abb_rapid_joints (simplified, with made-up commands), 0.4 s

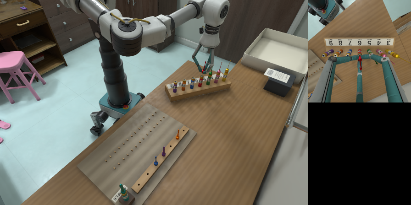R joints 74 22 -80 94 73 -95 56, 603 -23 149, 1 0 -100, 97 23 1, 9, tips 0 -9 198, 10 6 199, -10 6 199. Torso joints 395. Base. Camera 724 -790 724, -31 60 -74, 89 45 -1
MoveAbsJ [73.9,22.1,-79.5,93.6,73.4,-94.7,55.8], v10, fine, tool0;
g_MoveTo 9.1;
Set_thumb [0.0,-9.5,198.1];
Set_index [10.0,5.6,198.7];
Set_middle [-10.2,6.3,198.7];
Set_torso [394.9];
Set_base [0.0,0.0,0.0];

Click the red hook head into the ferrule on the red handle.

MoveAbsJ [73.0,22.0,-80.2,93.5,72.1,-93.9,55.9], v30, fine, tool0;
g_MoveTo 16.6;
Set_thumb [0.0,7.7,191.7];
Set_index [-16.8,-8.6,185.7];
Set_middle [15.8,-8.9,185.8];
Set_base [-0.1,0.0,0.0];
